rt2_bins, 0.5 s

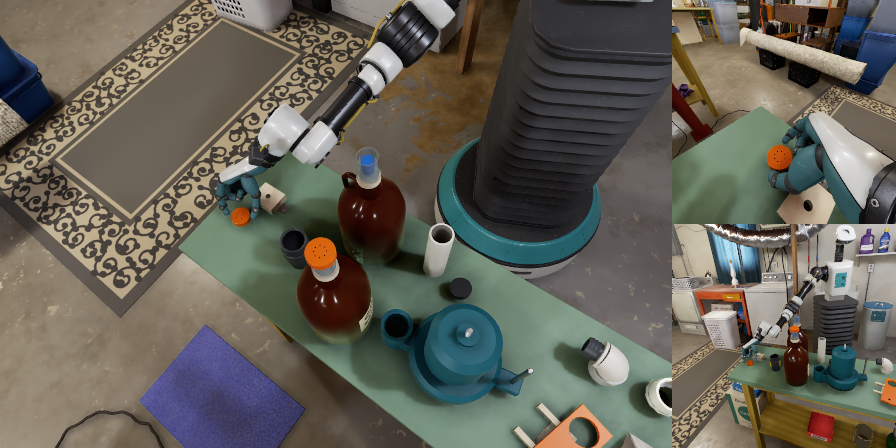R 529 -710 22, 55 -1 -84, -1 -100 0, 31, tips 15 15 124, 15 79 126, 7 44 74, -10 40 66, -21 39 60. Base. Camera 923 -320 817, -44 -19 -88, -21 97 -11

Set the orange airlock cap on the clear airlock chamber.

0 129 128 125 128 128 128 228 128 132 128 128 121 128 128 128 128 128 128 128 128 128 128 128 128 128
